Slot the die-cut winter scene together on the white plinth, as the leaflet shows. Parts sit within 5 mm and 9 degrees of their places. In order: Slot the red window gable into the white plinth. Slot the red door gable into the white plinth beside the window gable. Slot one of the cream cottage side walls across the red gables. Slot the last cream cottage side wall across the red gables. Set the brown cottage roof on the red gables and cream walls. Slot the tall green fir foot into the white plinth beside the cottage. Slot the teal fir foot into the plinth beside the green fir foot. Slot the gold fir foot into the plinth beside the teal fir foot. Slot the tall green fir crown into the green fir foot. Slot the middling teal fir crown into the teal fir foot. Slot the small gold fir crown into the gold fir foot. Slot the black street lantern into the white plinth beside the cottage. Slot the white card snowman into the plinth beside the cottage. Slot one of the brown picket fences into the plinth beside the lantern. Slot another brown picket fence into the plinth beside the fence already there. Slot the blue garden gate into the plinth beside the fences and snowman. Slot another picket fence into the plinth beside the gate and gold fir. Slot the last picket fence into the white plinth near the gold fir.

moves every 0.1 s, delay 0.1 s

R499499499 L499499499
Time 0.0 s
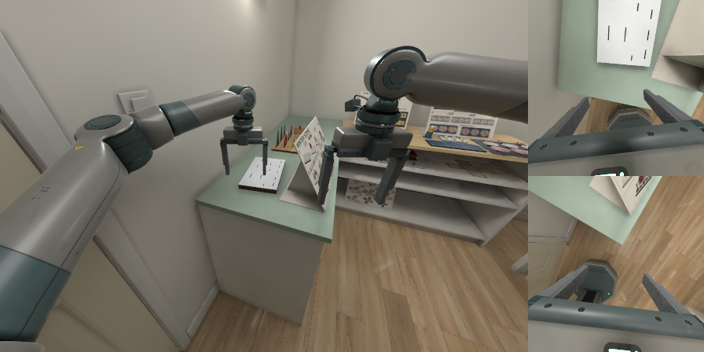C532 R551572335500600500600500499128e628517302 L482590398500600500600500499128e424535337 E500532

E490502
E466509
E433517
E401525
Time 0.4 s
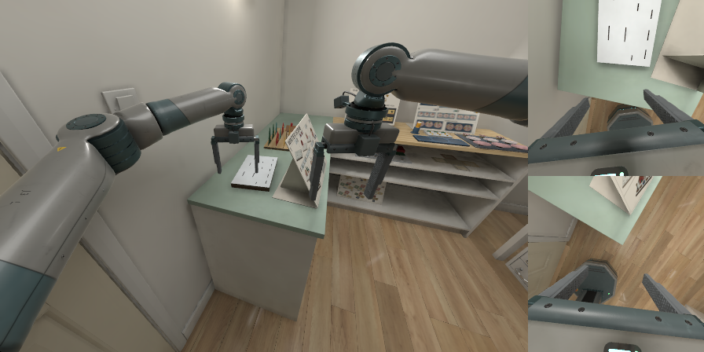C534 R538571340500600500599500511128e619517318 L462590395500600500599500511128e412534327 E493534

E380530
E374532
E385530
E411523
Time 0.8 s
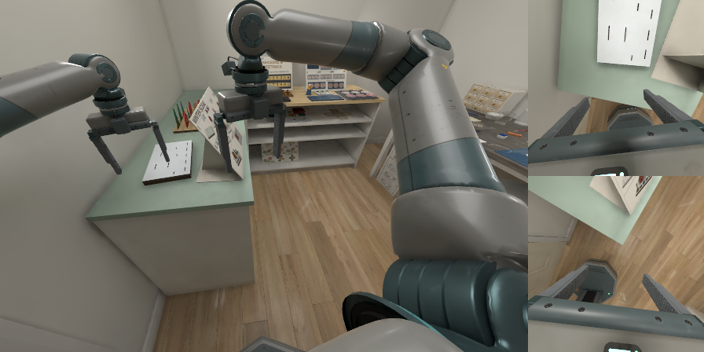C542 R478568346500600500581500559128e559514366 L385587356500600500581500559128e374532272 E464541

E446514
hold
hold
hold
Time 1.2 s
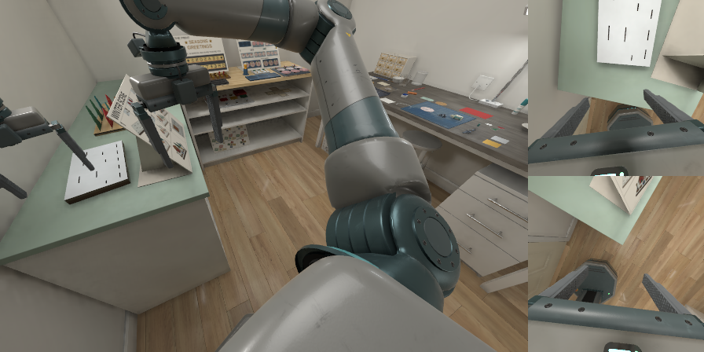C544 R457567341500600500569500573128e533513376 L364586333500600500568500573128e369531249 E453544

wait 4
R500495499e498497500 L501495498e501498502
R500489499e498491500 L501489498e501492502
R500481498e498483500 L501481498e501484502
R501474498e498478500 L500474498e502478503
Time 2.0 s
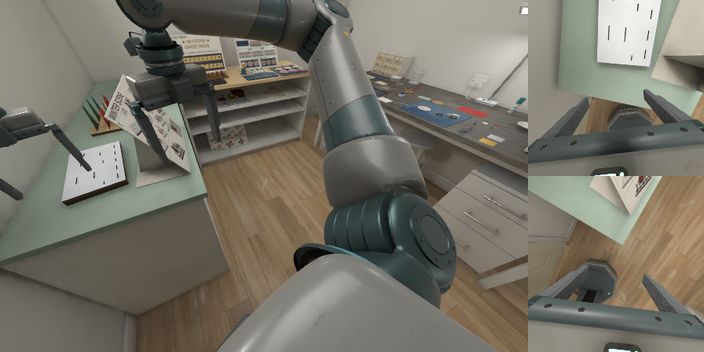C544 R456567341500600500568500573128e532512376 L363586333500600500568500573128e369530248 E453544

R501469498e498474500 L500469499e503474503
R501468499e498473500 L500468499e503473504
R500469499e498473500 L501469499e502473503
R500471499e498474500 L500471498e501474503
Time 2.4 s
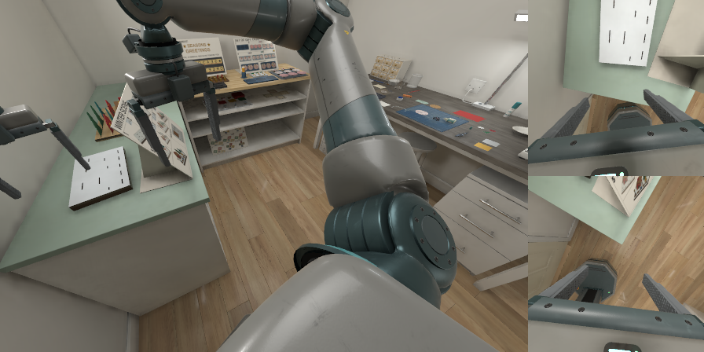C544 R457566341500600500568500573128e532511375 L363584333500600500568500573128e369529249 E453544

R500472498e497474500 L500472498e501475503
R500472498e498474501 L500473498e501475503
R500471498e498473500 L500471499e501474503
R500472499e498474501 L501472499e501474503
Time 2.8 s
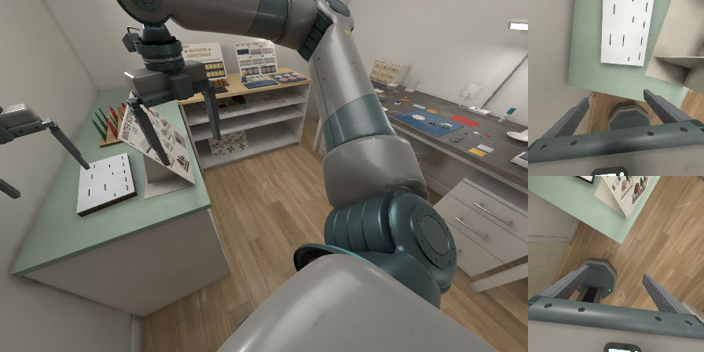C544 R456566341500600500568500573128e532511375 L363585333500600500568500573128e369529249 E453544

R500470499e498473500 L501470499e502473503
R500471499e498474500 L501471498e502474503
R500473498e498475500 L500473498e502475503
R500475498e498476501 L500474498e501477503
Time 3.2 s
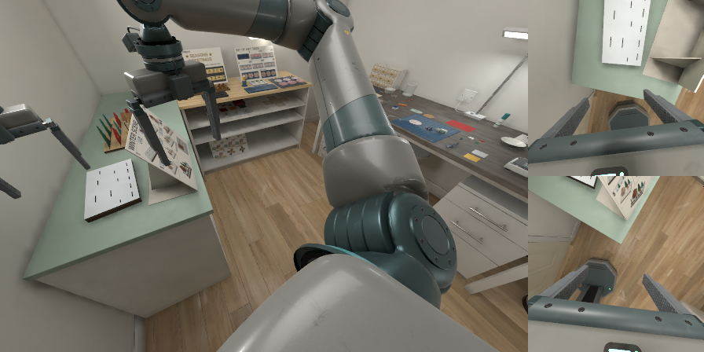C544 R456565341500600500568500573128e532511375 L363584333500600500568500573128e369529249 E453544

R500477498e498476501 L500477498e500477502
R500481498e498479502 L500481498e500480502
R501488499
R501494499
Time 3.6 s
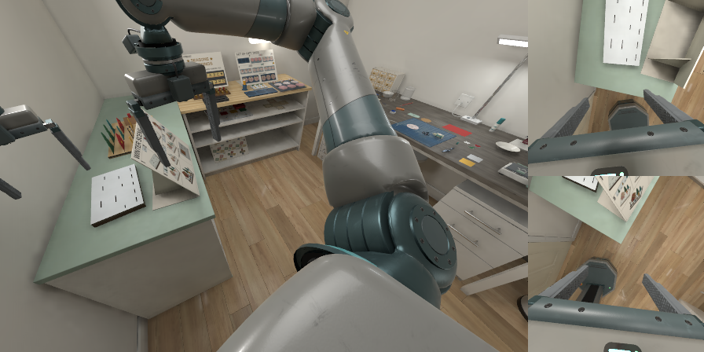C544 R456567340500600500569500573128e532512376 L363586333500600500568500573128e369530248 E453544

L501498499
hold
hold
hold
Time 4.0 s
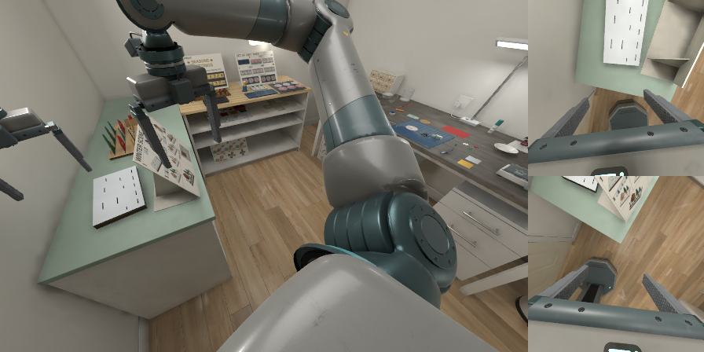C544 R457567341500600500569500573128e533513376 L363586333500600500568500573128e369531248 E453544

L500498498
hold
B500497502
B500493506
B500489509
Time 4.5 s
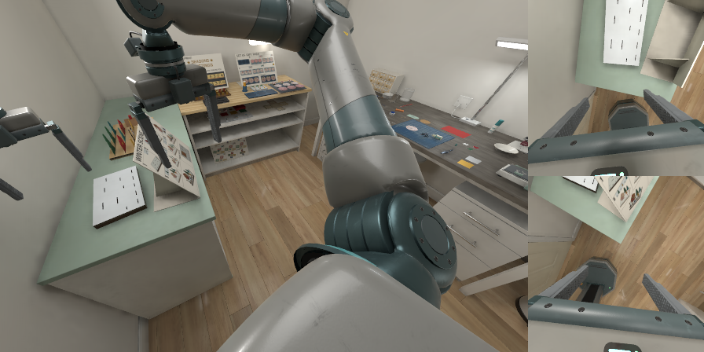C544 R457567341500600500568500573128e533513376 L363586333500600500568500573128e369531249 E453544

B499485512
B499481515
B499477519
B500473522
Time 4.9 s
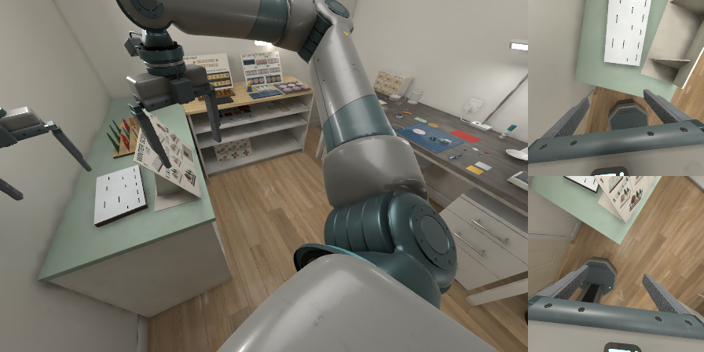C544 R457567341500600500569500573128e532513377 L363586333500600500568500573128e370531248 E453544

B500469525
B500465527
B499462530
B499459533
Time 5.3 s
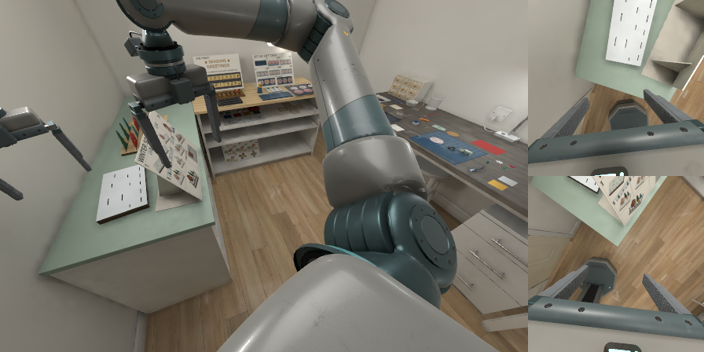C544 R457567341500600500568500573128e532513378 L363586333500600500568500573128e370531248 E453544

B500455536
B500452539
B500449541
B500446543
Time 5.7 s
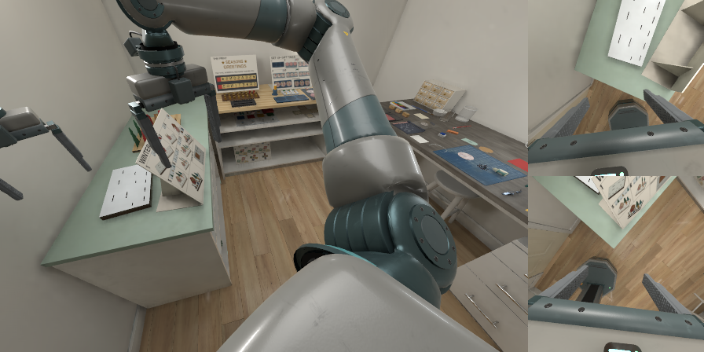C544 R456567341500600500568500573128e532513378 L363586333500600500568500573128e371531248 E453544

B500443546
B500441548
B500438550
B501436552
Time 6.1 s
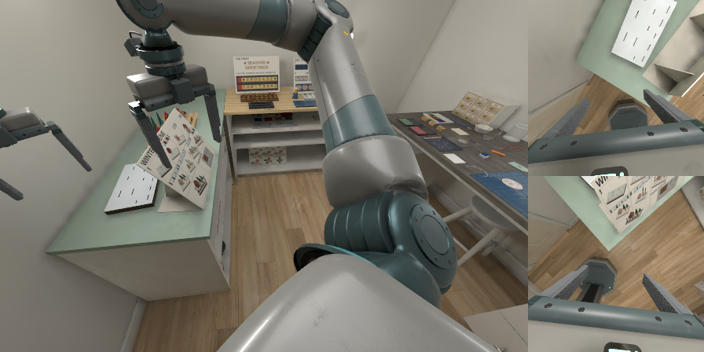C544 R456567341500600500568500573128e532513379 L363586333500600500568500573128e371531248 E453544

B501434553
B501432554
B501430556
B501429558
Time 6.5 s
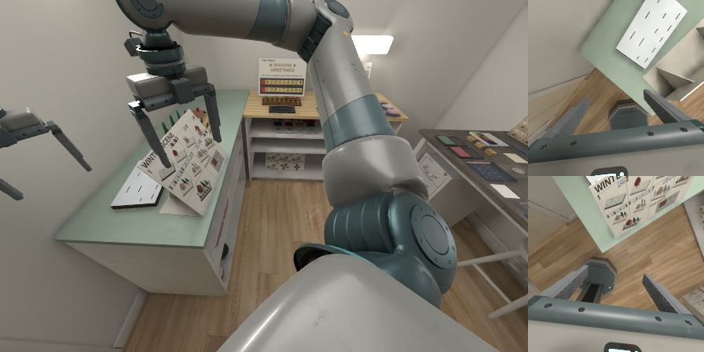C544 R456567341500600500568500573128e532513379 L363586333500600500568500573128e371531248 E453544

B501428558
B501427559
B501426560
B501426560
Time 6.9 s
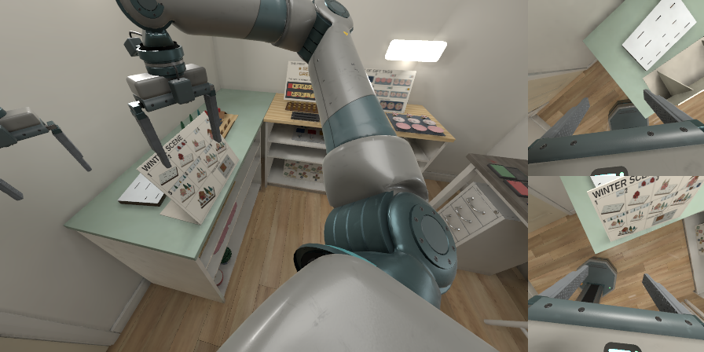C544 R456567341500600500568500573128e532513379 L363586333500600500568500573128e371531248 E453544

B501425560
B501425560
B501425561
B501426560
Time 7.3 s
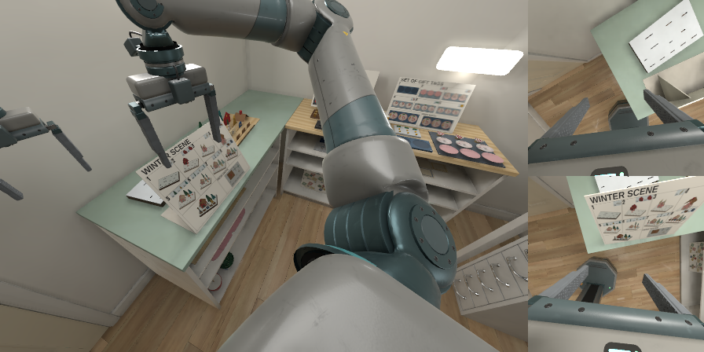C544 R456567341500600500568500573128e531513379 L363586333500600500568500573128e371531248 E453544

B501426560
B501427559
B501427558
B501429557
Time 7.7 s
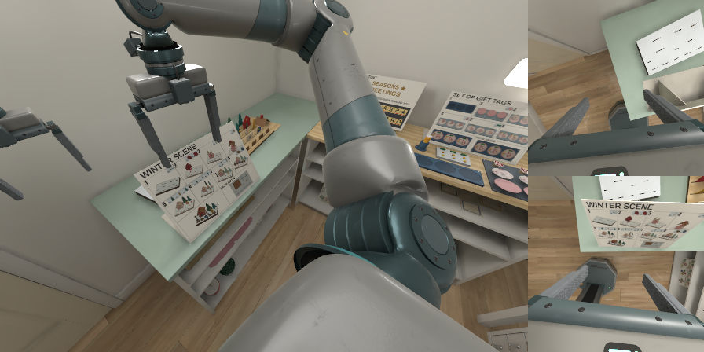C544 R456567341500600500568500573128e532513379 L363586333500600500568500573128e371531248 E453544

B501430556
B501432555
B501434554
B501436552
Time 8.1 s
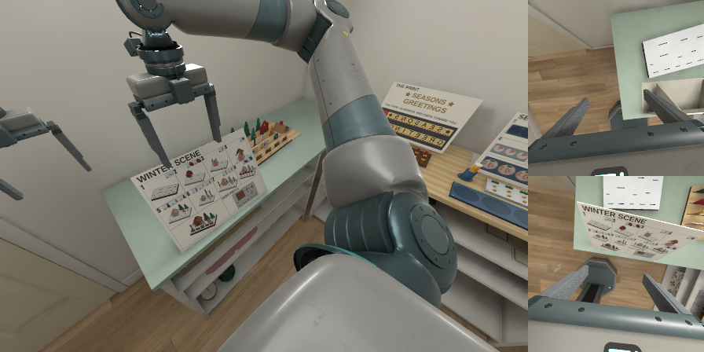C544 R456567341500600500568500573128e531513379 L363586333500600500568500573128e370531248 E453544

L500499498 B500438550
R500499498 B500440548
B500443546
B500446544
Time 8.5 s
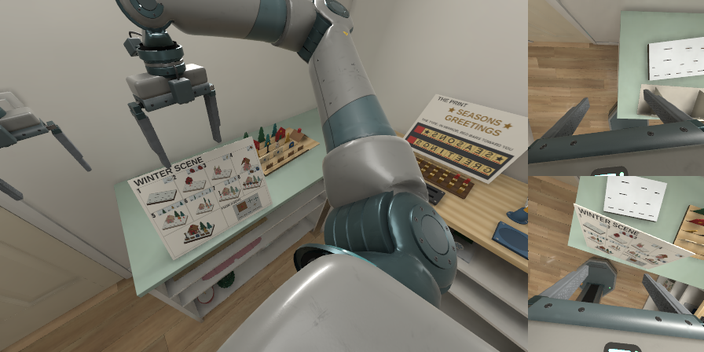C544 R456567341500600500569500573128e532513378 L363586333500600500568500573128e370531248 E453544

B500449541
B500452539
B500455536
B499458533
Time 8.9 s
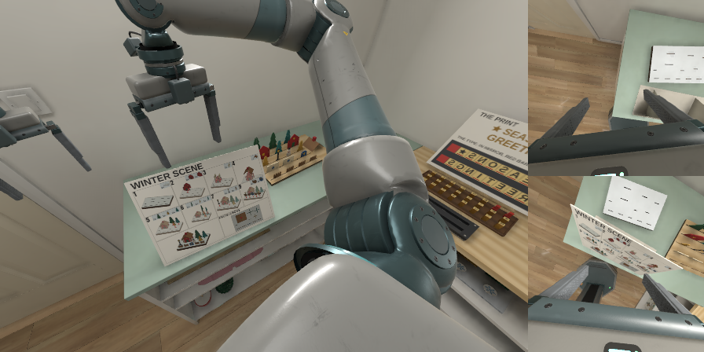C544 R456567340500600500568500573128e532513377 L363586333500600500568500573128e370531248 E453544

B499462531
B500465528
B500469525
B499473522
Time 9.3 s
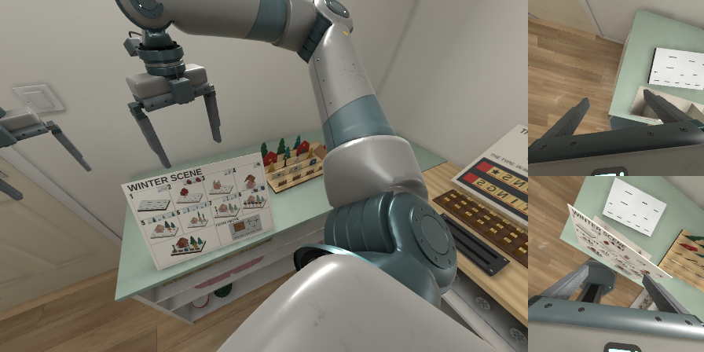C544 R456567340500600500568500573128e532513377 L363586333500600500568500573128e369531248 E453544

B499477519
B500480516
B500484513
B500489509
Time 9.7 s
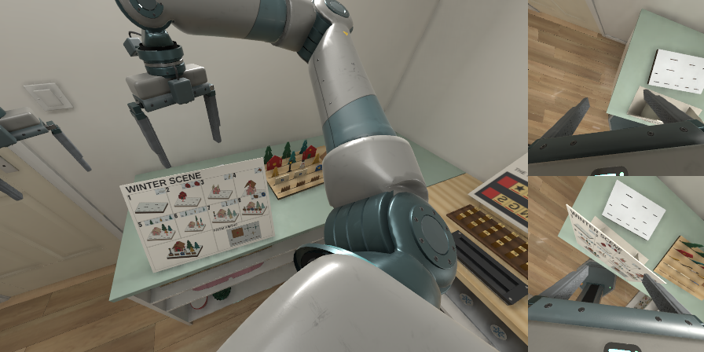C544 R456567340500600500568500573128e532513376 L363586333500600500568500573128e369531248 E453544

B500493506
hold
hold
hold
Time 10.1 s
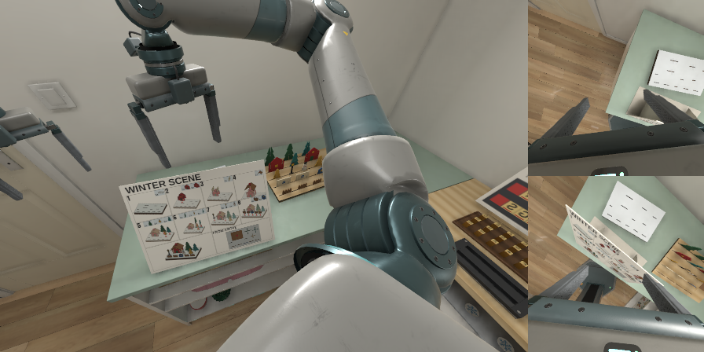C544 R456567340500600500569500573128e532513375 L363586333500600500568500573128e369531248 E453544

R505500504500498500460 L498499490500499500500
R510503512500495500460 L496498480500498500500
R519510524500490500460 L492498465500497500500
R526518534500486500460 L488497454500496500500
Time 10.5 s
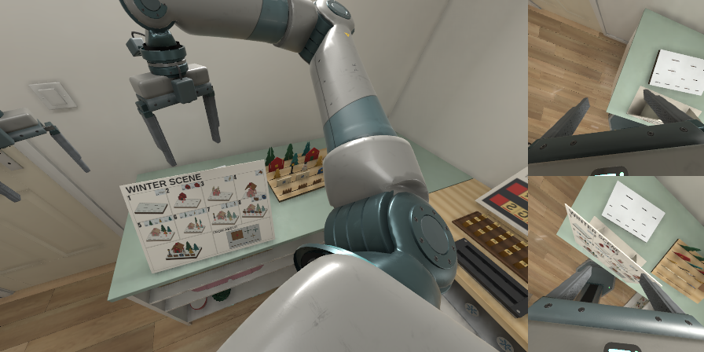C544 R458568343500600499566500575088e536515377 L362586329500600500567500574128e366531243 E453544

R532524541500483500460 L487497449500495500500
R535528545501482500460 L488497452500495499500e480499457
R536530546501481500467 L491497461500496499500e486498468
R536530546501481500500e543529501 L493498471e490501477
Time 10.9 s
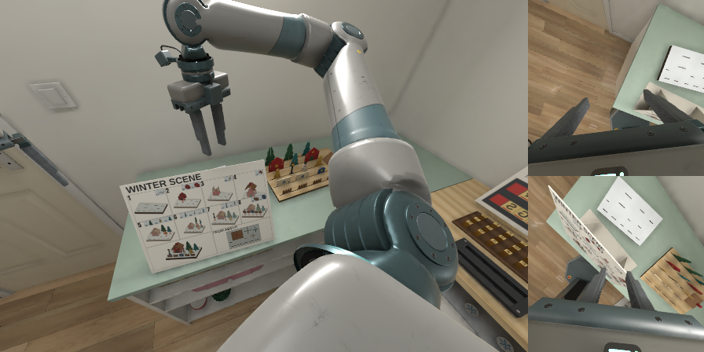C544 R469576357500600499550501586032e551527380 L358585314500600500563500577128e358530228 E453544

R536531546501481500500 L496499483e495502489
R535531546501481500500 L498499491
R535532546501481500500 L500499496499499500500
R535531546501481499500
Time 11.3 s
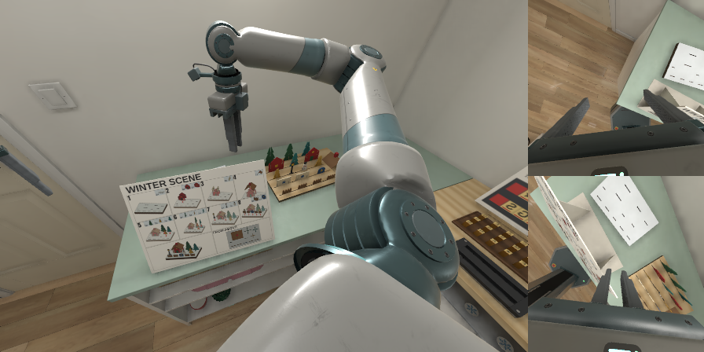C544 R480587373500600499530501595022e565536379 L357585309500600500562500578128e356531224 E453544

R536531546501481499500
R535531546501481500500
R535532546501481500500
R535532546501480500500e523513492
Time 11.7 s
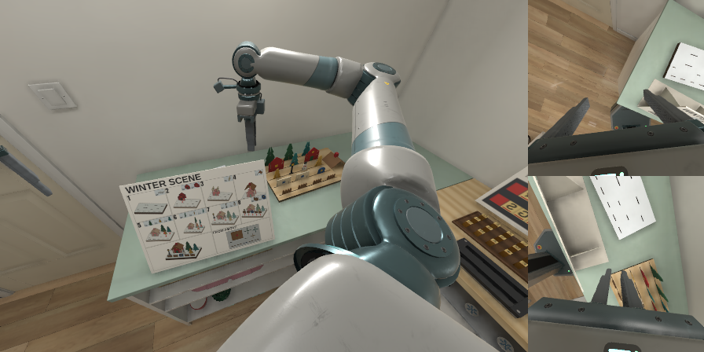C544 R492598388500600499509501600022e576544376 L357585309500600499562501579128e356530224 E453544

R535532545501480500500
R535532545501481500500
R534533545501481500500
R533535544501481500500
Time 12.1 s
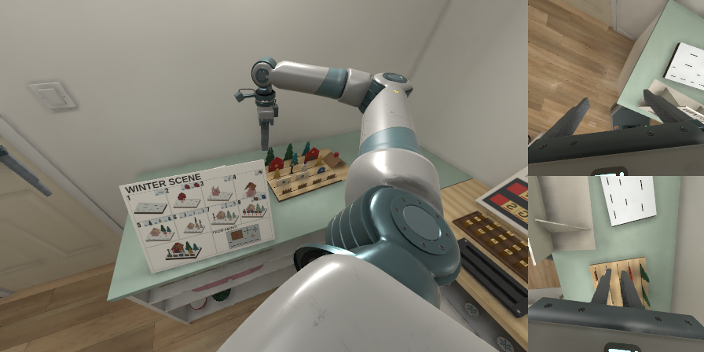C544 R503609404500600499486501599022e583548373 L357585309500600499562501579128e356530224 E453544

R531535540502482500500
R527533534502484500500
R519528524502488500500
R511522514501492500500
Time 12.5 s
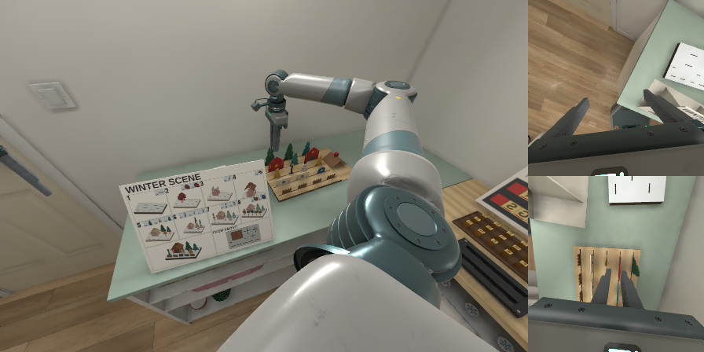C544 R513621417500600499467501594022e586551372 L357585309500600499562501579128e356530224 E453544

R504514505
R501506501
hold
hold
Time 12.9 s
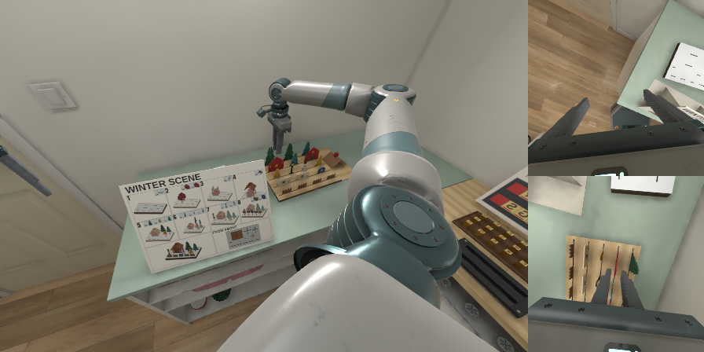C544 R515626420500600500462500592022e586552372 L357585309500600499562501579128e356530224 E453544

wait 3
R500497498 L500499497
R500497497
hold
hold
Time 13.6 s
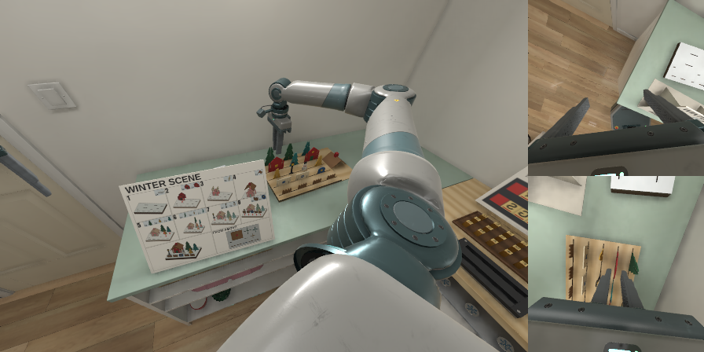C544 R515625419500600500462500593022e586552372 L357585308500600499562501579128e356530224 E453544

hold
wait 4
R501506500
R502515501
R503524501
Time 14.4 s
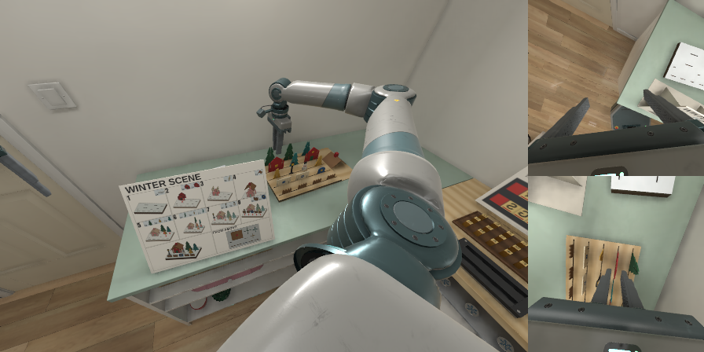C544 R515626420500600500462500593022e586553372 L357585308500600499562501579128e356530224 E453544

R502529500
R501531499
R500529498e494504504
R500521498
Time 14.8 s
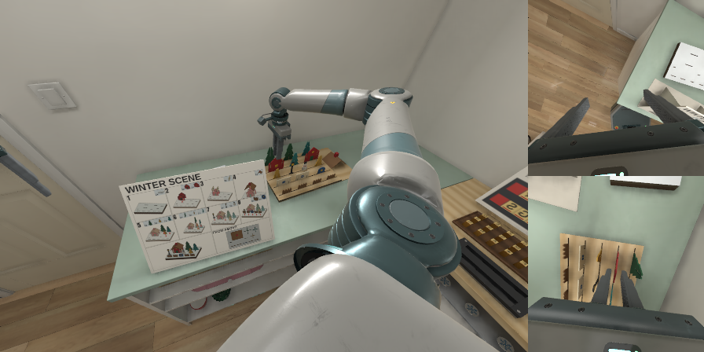C544 R516636420500600500462500592022e585555372 L357585308500600499562501579128e356530224 E453544

R500513499
hold
hold
hold
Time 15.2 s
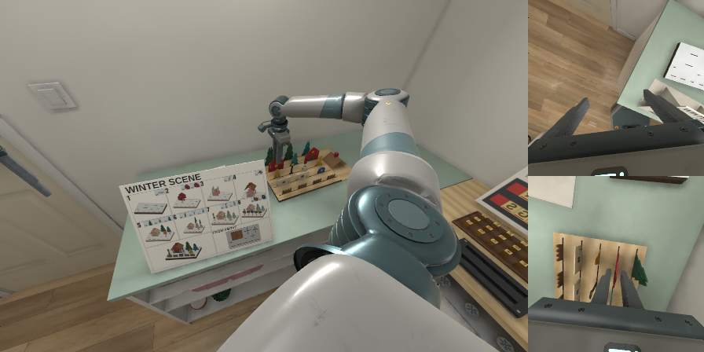C544 R516641420500600500462500593022e584555373 L357585308500600499562501579128e356530224 E453544

R500499498500500500478
hold
hold
hold
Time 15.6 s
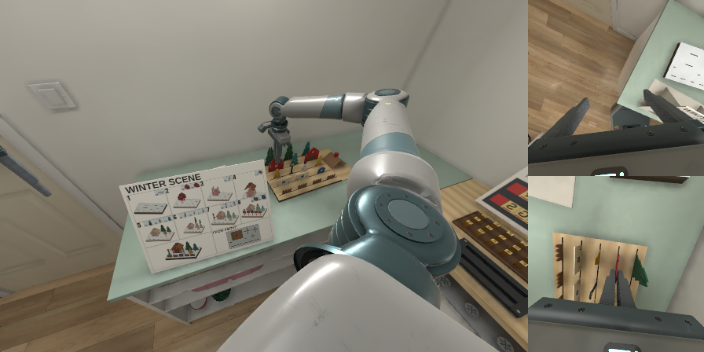C544 R516641420500600500462500593002e584555373 L357585308500600499562501579128e356530224 E453544

hold
R500498499
R500496499
R499488499
R496479498
R484475495
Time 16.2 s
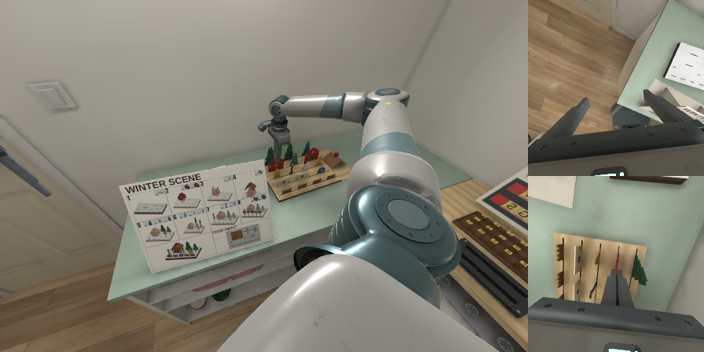C544 R515639420500600500462500593002e584555373 L357585308500600499562501579128e356530224 E453544

R469475492500499500500
R452479488 L500499498
R440484485500499500500
R434489484500499500500e448493518
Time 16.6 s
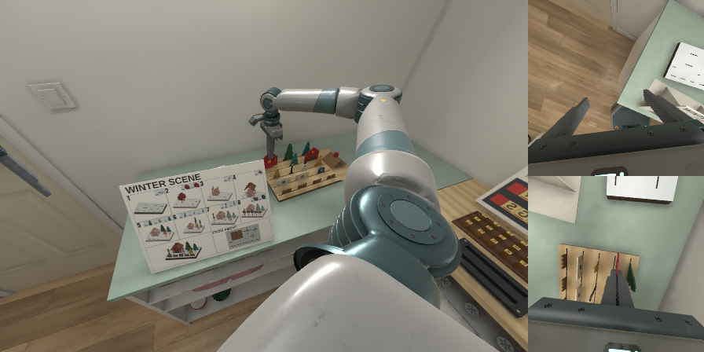C544 R502632417500600500461500592002e576553376 L356585308500600499562501579128e356530224 E453544

R431492483500498500500
R431493483
R431494483
R430494483501498501500
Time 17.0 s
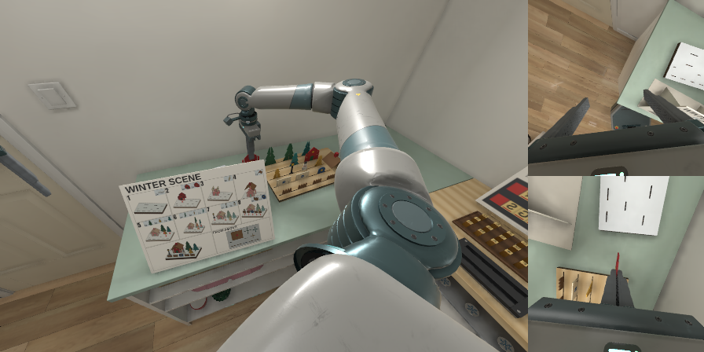C544 R479630412501600499460501592002e558551382 L357585308500600499562501579128e356530224 E453544

R430495483e435498508
R430495482e434498505
R430495482500499501500e434496501
R431496483500498501500
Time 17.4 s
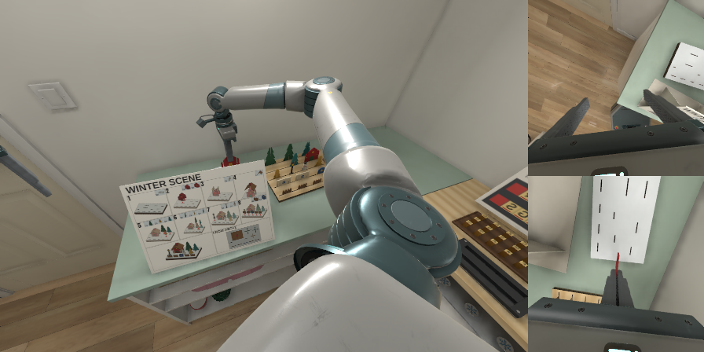C544 R456629407500600500458501591002e537550384 L357585308500600499562501579128e357530224 E453544

R431496483
R431496483
R430498483501499500500
R430500483501498500500
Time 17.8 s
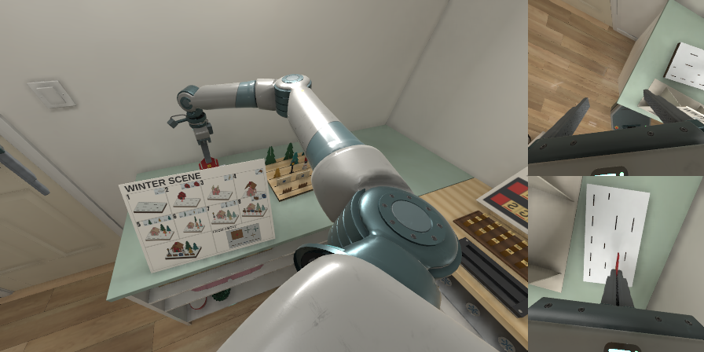C544 R433627402500600499457501590002e515549381 L357584308500600499562501579128e357530224 E453544

R432502483e426506478
R438506484e433508476
R447509486501499501500e442509476
R464515490e458511481
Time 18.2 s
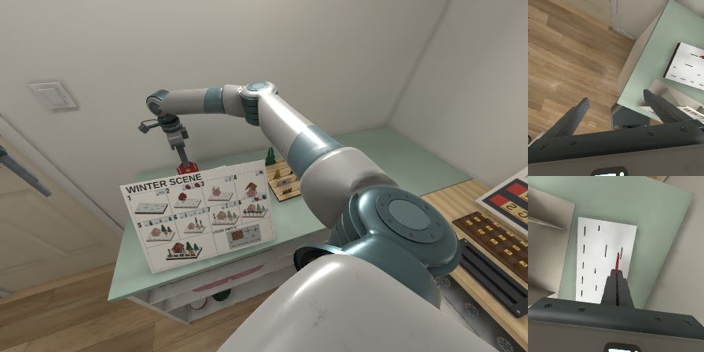C544 R412630397501600499455501589002e493553374 L357585308500600499562500579128e357530224 E453544

R480516495e474513487 Le501504505
R492512498
hold
hold
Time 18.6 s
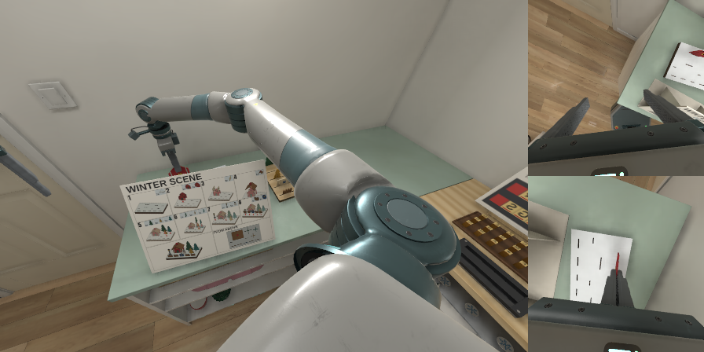C544 R406634396500600500455500589002e488555372 L357585308500600499562501579128e357530224 E453544

hold
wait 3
R502499499
hold
R502499500
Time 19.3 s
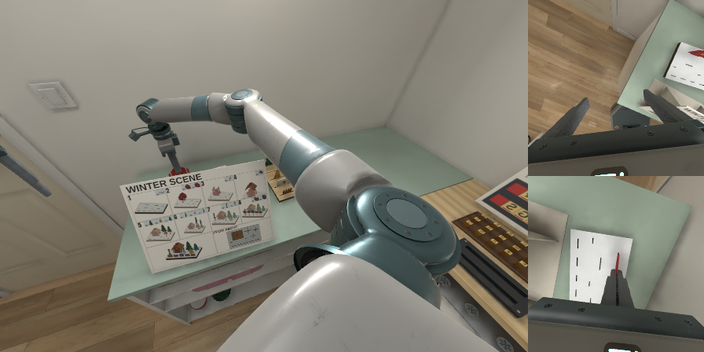C544 R406635396500600500455500589002e488555372 L357585308500600499562500579128e357530224 E453544

R502499500
hold
hold
hold
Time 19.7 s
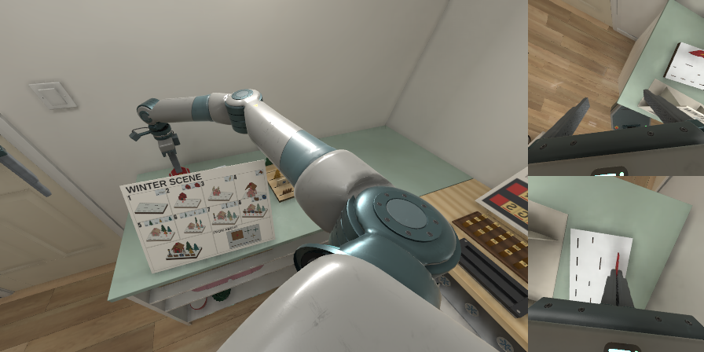C544 R407635396500600500455500589002e488556372 L357585308500600499562500579128e357530224 E453544

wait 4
R502499501
R503500502
R503502502
R502504500
R501505499
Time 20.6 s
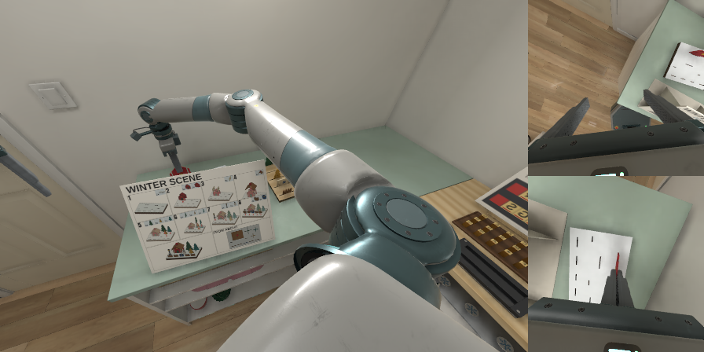C544 R407635397500600500455500589002e488556372 L357585308500600499562500579128e357530224 E453544

R500505499
R500506499
R501506499
R501505499
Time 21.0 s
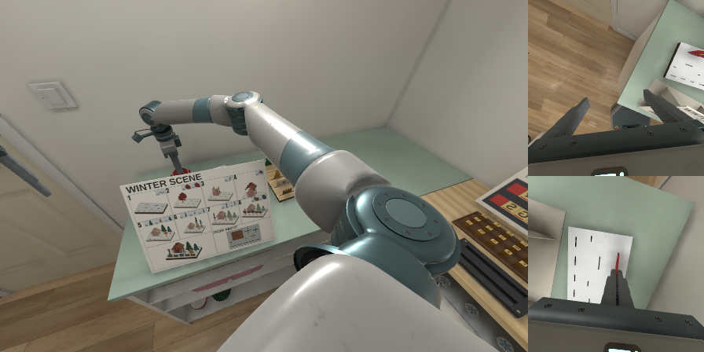C544 R407638397500600500455500589002e488557372 L357585308500600499562500579128e357530224 E453544

hold
hold
hold
R501499498
hold
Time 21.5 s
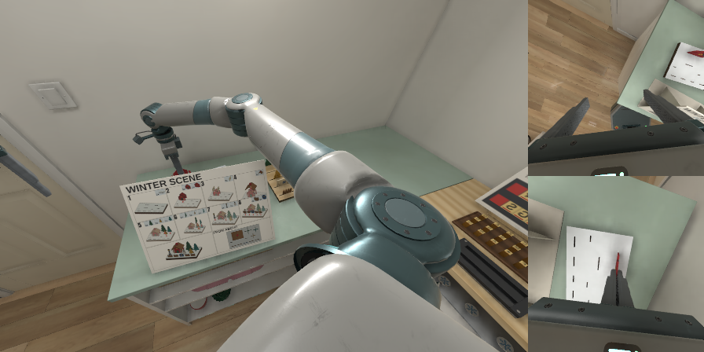C544 R407639397500600500455500589002e488558372 L357585308500600499562500579128e357530224 E453544

R501499498500500500520
R501499499
R501498499
hold
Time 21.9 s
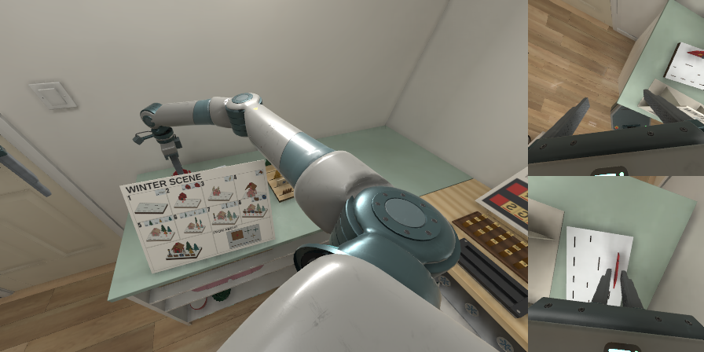C544 R407639397500600500455500589022e488558372 L357585308500600499562500579128e357530224 E453544

hold
R501497499
R501495499
R501486499
R501475499
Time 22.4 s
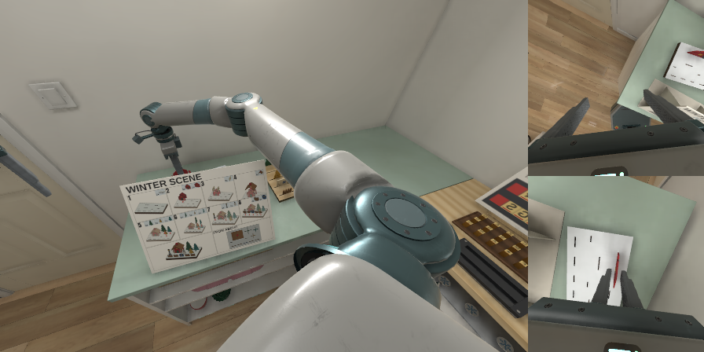C544 R407637397500600500455500589022e488557372 L357585308500600499562500579128e357530224 E453544

R502463499
R506458500e501478501
R519464504e514481507
R536474509e530485514
